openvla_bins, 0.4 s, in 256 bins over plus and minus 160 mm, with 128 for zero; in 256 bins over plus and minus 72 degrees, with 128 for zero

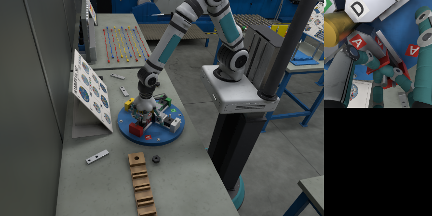R -91 54 1139, -12 74 66, -51 52 -68, 3, tips 0 -8 132, 90 -29 145, 6 8 133, -6 8 133, -89 -29 145. Base. Camera 835, 8 -78 -62

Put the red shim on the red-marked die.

125 130 130 127 132 123 0 128 128 128 128 128 128 129 127 128 127 128 128 128 128 128 128 128 128
